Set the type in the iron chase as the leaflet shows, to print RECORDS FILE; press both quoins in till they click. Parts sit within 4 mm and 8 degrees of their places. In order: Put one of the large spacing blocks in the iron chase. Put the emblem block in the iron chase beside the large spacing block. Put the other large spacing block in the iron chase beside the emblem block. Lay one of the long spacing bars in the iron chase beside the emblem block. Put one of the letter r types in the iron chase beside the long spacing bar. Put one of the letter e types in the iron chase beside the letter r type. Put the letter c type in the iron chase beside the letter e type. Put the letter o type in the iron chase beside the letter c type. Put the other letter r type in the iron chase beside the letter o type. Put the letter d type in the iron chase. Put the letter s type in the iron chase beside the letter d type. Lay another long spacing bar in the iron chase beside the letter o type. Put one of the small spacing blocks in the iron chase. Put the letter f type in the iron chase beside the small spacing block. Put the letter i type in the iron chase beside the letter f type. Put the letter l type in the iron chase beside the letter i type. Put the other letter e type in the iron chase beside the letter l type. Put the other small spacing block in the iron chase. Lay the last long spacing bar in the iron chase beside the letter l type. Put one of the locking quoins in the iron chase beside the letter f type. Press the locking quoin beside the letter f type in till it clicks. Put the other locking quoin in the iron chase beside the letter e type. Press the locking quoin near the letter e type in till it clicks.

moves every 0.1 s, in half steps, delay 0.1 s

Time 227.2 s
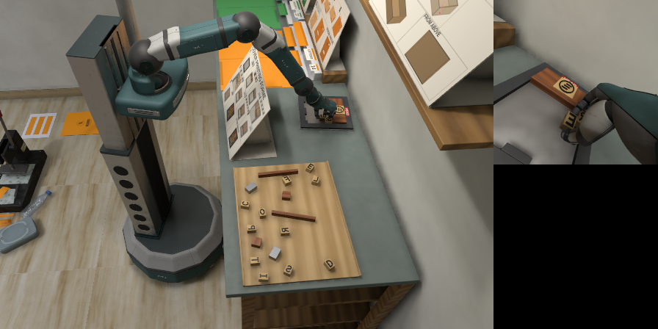C550 R588783553501598518600500494021t515522624i516570624m506545563e502665532

R498476501496496502500m500499506
R489482501498496505500m500500506
R474488502499498507500i499501500m500500506
R451496505500500509500m500499505
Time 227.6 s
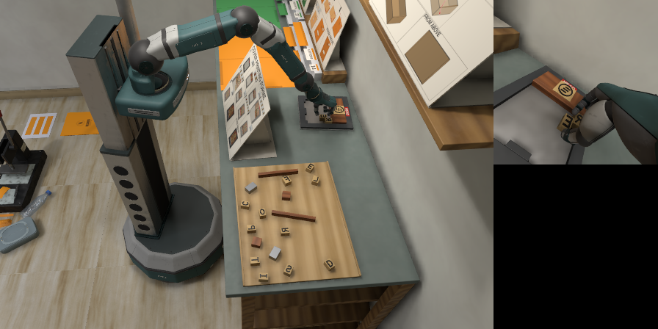C550 R586779553499599516600502496021t515522624i516571625m506545569e501661532

R437500508500500509500m500499504
R449508506501500506500
R472514503
R488522502m500500501
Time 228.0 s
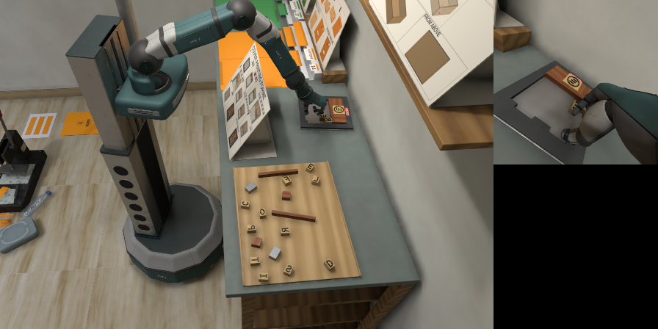C550 R575780554494599516600507496021t515522624i515572625m506543573e499655533

R497524499
R508516498
R517504498t500501500
R520500499
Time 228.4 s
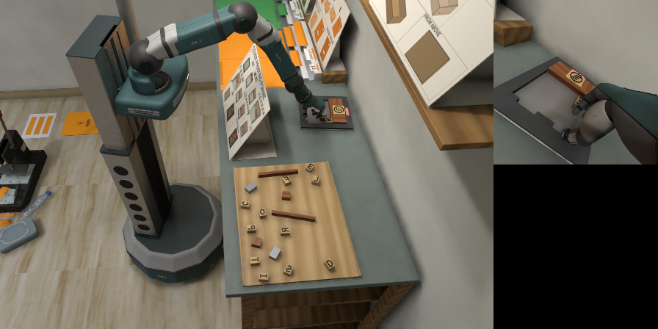C550 R575783554494598516600507496021t515522624i515572625m507543574e500658534

R520500499
R521498498
R520498499500500500500
R512498498
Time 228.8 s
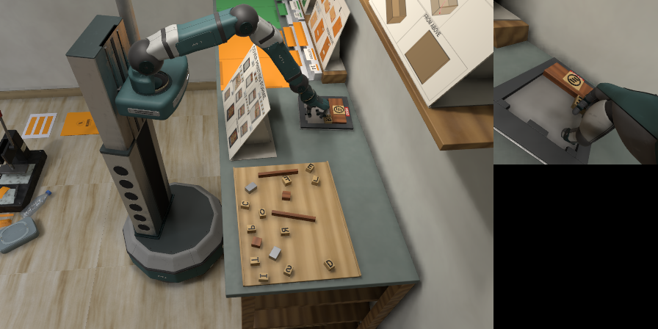C550 R580783554494599516600507496020t515523624i515571625m507543574e501660533

hold
hold
hold
R498498501i500503500
R496490500i500504501
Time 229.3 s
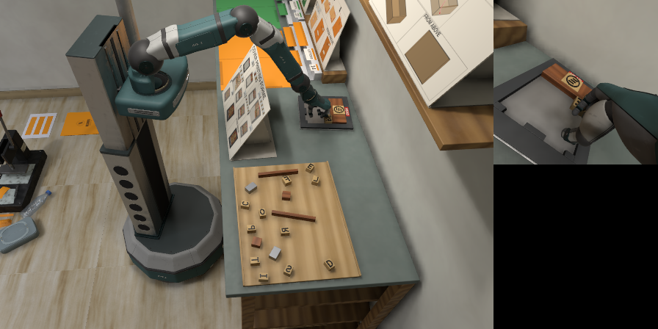C550 R581783554494599516600507496019t515523624i515569625m507543574e501661533

R497472499
R499456494499500498500i500501500
R502448465496498493500i500499500
R505448441494500488500
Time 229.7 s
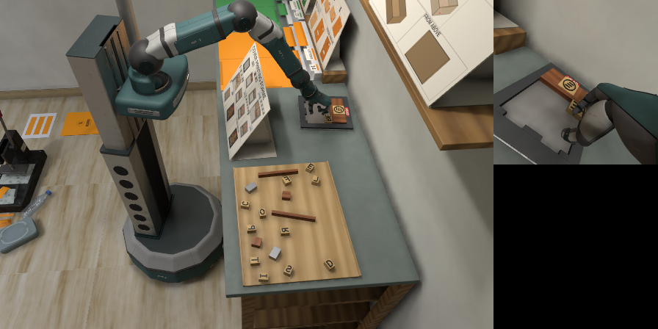C550 R580776553495599515600505496020t515523624i515573626m507543574e499656533

R505466454495500491500i500499500
R502488483498500496500
hold
hold
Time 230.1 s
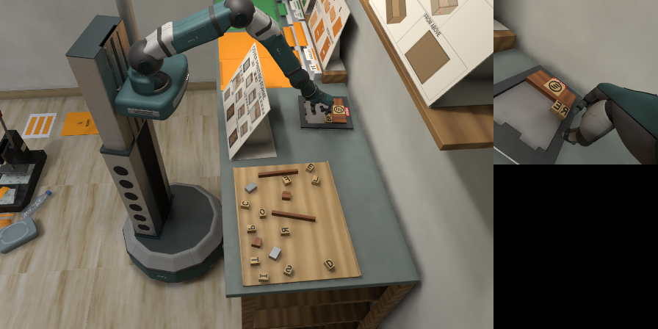C550 R581770545501599513600500496020t515523624i515572626m507543574e497650529

hold
hold
hold
R493496452496502500500t500496500i500504500
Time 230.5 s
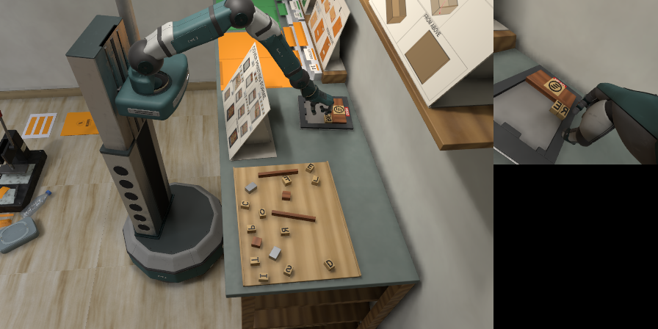C550 R581770545501599513600500496020t515523624i515572626m507543574e498650529

R484492400489504501500
R480490380489504501500t500496500
R482492379488504502500
R483492380488504502500
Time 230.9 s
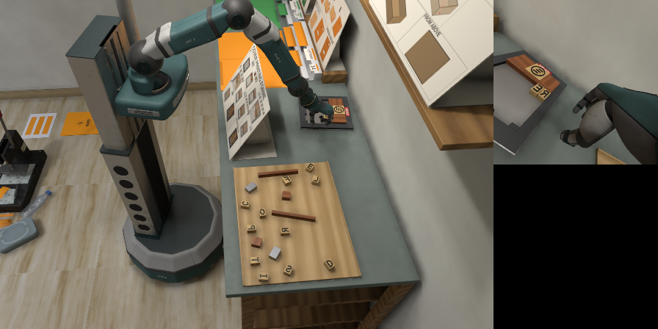C550 R578769525501600506600500493025t515519624i515575626m507543574e497646521

R482492379488506502500
R482490374488506499500
R483490376487506500500
R481492377488506502500
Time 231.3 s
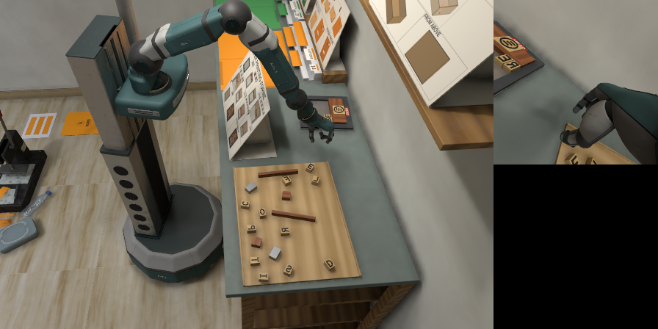C550 R575767499500600497599499489026t515518624i515576626m507543574e494643509

R481492377488506502500
R483492376488506502500
R476494381488504502500
R441502409488502502500
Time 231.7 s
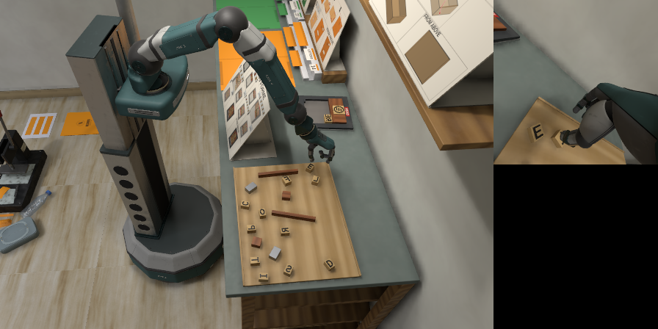C550 R571765473498599488599500485026t515518624i515576626m507543574e492643498

R405510439486498503500
R386514456486498503500
R383516457486500503500
R383518457486500503500
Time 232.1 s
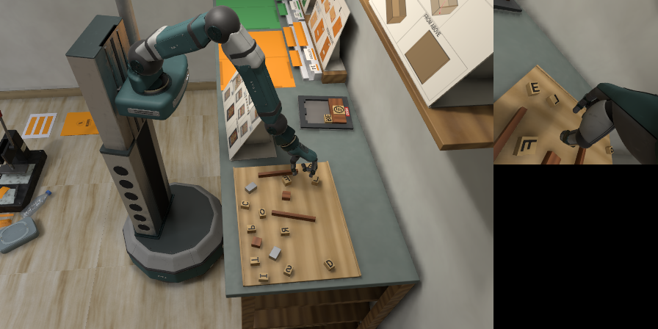C550 R551767460497598478599500486026t515518624i515576626m507543574e486639490

R386518458486502503500
R384518459488504502500
R384516459488506502500
R385518456487508505500
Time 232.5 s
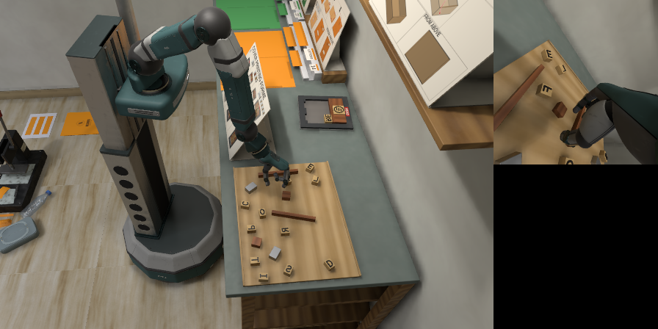C550 R526771452496595469599499484026t515518624i515576626m507543574e480635483

R387520457487508505500
R410528466490508503500
R438536476492506502500
R468528485496504502500
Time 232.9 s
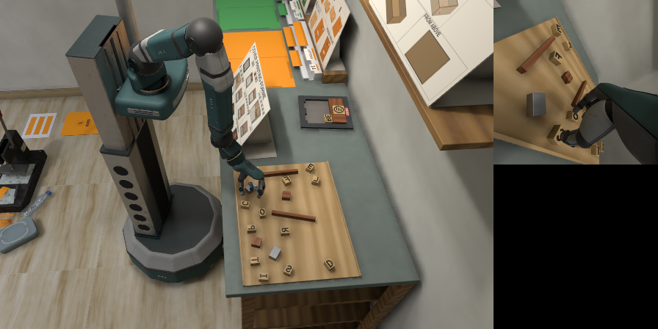C550 R506776444492592461598499478026t515518624i515576626m507543574e475637473

R487510493
hold
hold
hold
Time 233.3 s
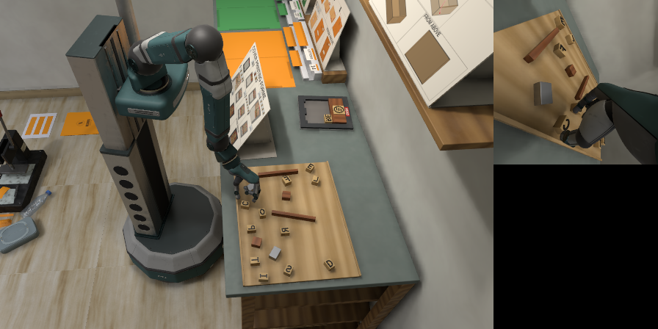C550 R503778443491591461597500477026t515518624i515576626m507543574e475641470

R500500500
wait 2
R500512496
R498524492498500501500
R497528490
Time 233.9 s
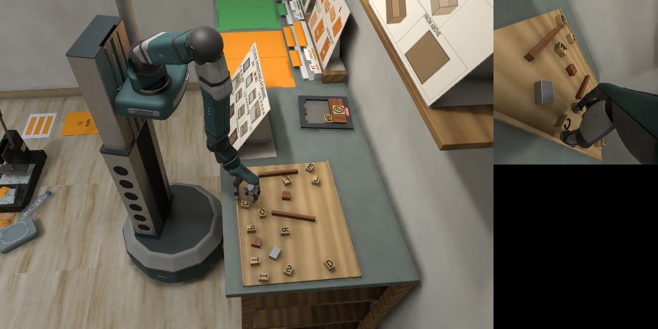C550 R503780443491591460597500477026t515518624i515576626m507543574e475642470

R500524491
R498514496498500501500
R499506498
hold
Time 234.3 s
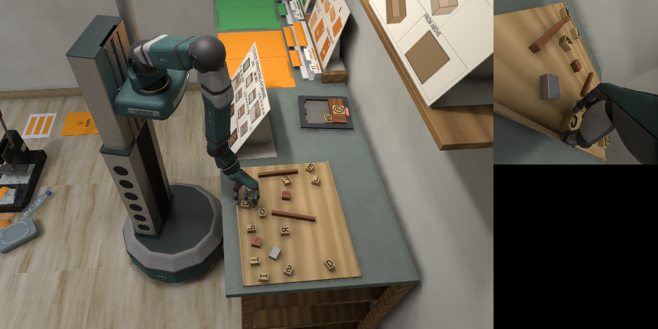C550 R502784441490591459597500477026t515518624i515576626m507543574e477646467

hold
Rt500506500i500494500
hold
Ri500494500
Rt500505500i500494500
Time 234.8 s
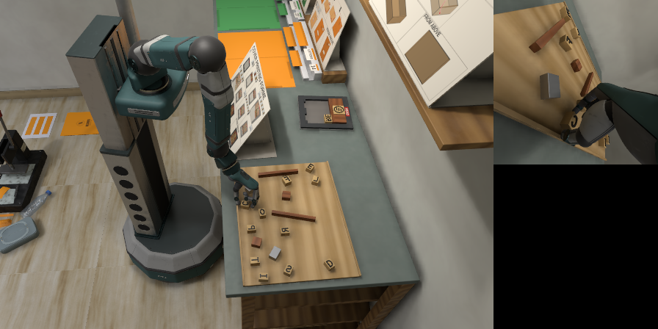C550 R502784441490591459597500477021t515522624i515571626m507543574e477647467

Rt500504500i500494500
Rt500504500i500494500
Rt500502500i500496499
Rt501505499i501494498m500500497
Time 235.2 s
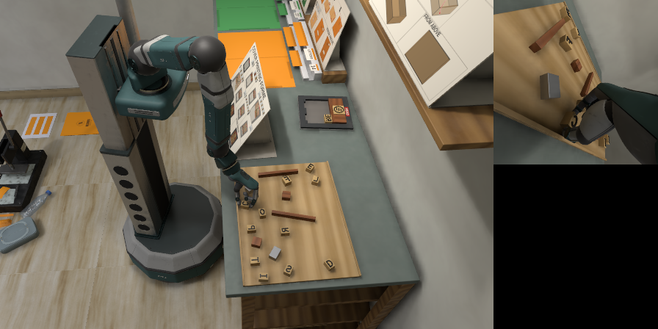C550 R502784441490591459597500477015t515525625i515567626m507543574e477647467

hold
Rt501508498i501493498m500500497
Ri500493499m500500497
hold
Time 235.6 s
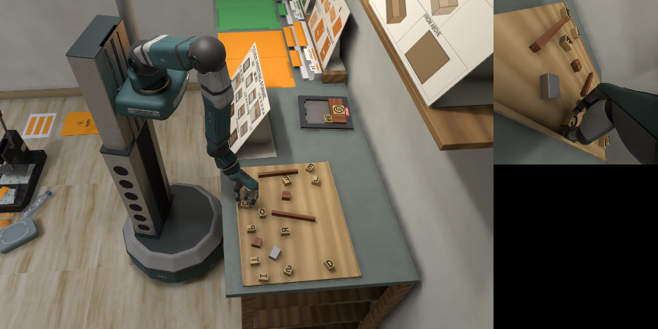C550 R502784441490591459597500477015t515525625i516566625m507544571e477647467

Rt500507499m500500497
hold
Ri501492498m500500497
R500498500
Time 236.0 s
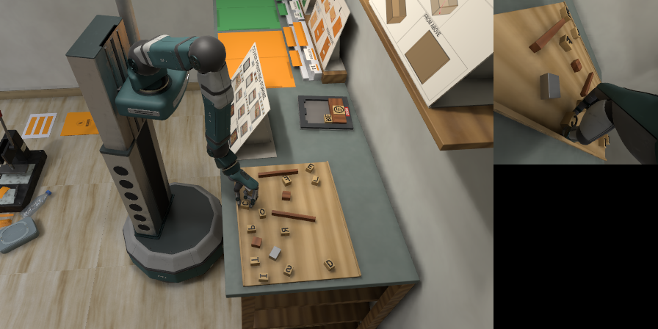C550 R502784441490591459597500477014t515526625i515566626m507544568e477647467

R502498499
hold
hold
hold
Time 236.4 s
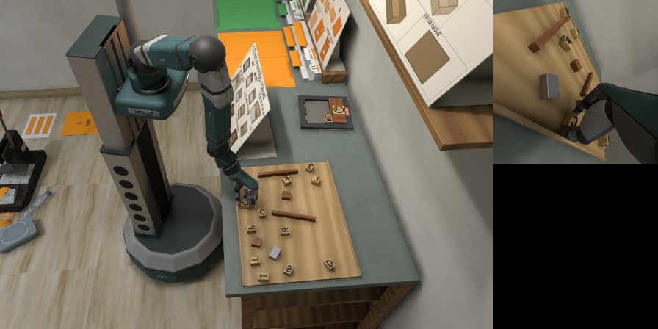C550 R503784441490591459597500477014t515525625i515566626m507544566e477646467

R500502500
R500502500502502499500
R501500497513516495500
R500498496525530492500
R499498494530538489500
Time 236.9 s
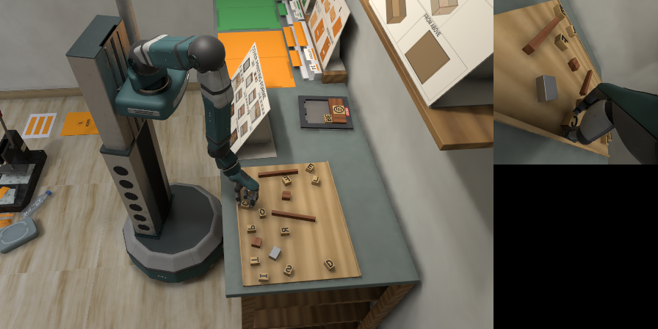C550 R503784441490594466595500470014t515525625i515566626m507544566e476646467

R499500494529540487500
R499500494526540484500
R499500494525542483500
R497500495523542483500
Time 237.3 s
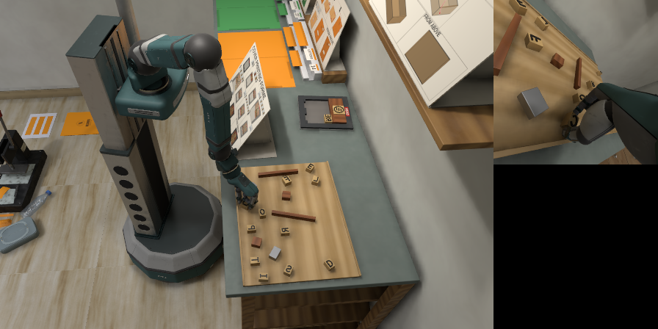C550 R503784440493599489582499443014t514525625i515566626m507544566e474644466

R495500496522542482500
R494502497518542479500
R494504497517540477500
R495502498517540476500
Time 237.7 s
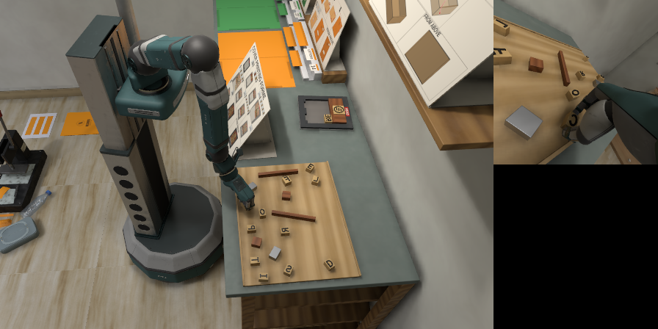C550 R502785440507600505560500420014t515525625i515566626m507544566e473645464

R495502498515538476500
R496502497508524485500
R497498499
R498484501
